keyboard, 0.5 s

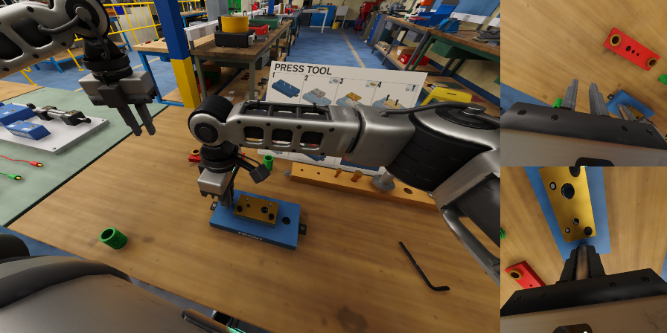R -56 344 230, 0 100 0, -28 0 -96, 19. L -256 227 345, 0 100 0, 100 0 9, 22. Base. Head 19 46. Camera 409, 0 72 70, 100 0 0

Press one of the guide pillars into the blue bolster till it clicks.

R> f28 x19
